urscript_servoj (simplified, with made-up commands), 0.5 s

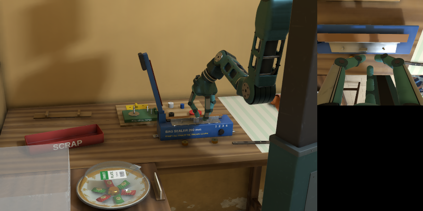R joints 15 2 99 32 -77 124, 435 -35 105, 1 -1 -100, -77 -64 0, 27, tips 0 -22 153, 19 11 153, -19 11 153. Torso joints 807. Base. Camera -856 953 834, 79 -48 -39, -51 -86 1
servoj([0.2586, 0.0312, 1.7273, 0.5659, -1.3384, 2.1686])
rq_move(209)
set_thumb([0.000, -0.022, 0.153])
set_index([0.019, 0.011, 0.153])
set_middle([-0.019, 0.011, 0.153])
set_torso([0.807])
set_base([0.000, 0.000, 0.0000])

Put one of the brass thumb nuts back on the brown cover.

servoj([0.3824, -0.1070, 1.7061, 0.6296, -1.2728, 1.9874])
set_index([0.018, 0.011, 0.153])
set_base([0.000, 0.000, -0.0004])
